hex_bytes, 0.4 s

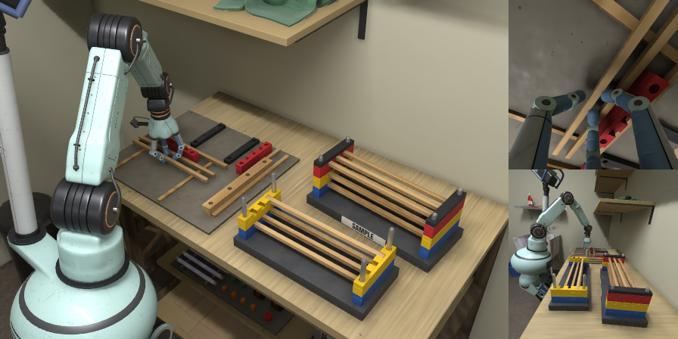R -312 995 1364, 0 100 0, 65 0 76, 28, tips 0 -22 147, 19 11 147, -19 11 147. Base. Camera 1033, -2 61 79, 100 4 0

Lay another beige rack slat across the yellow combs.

7FA81584D800800800CD9800800800800800800800800800800800800
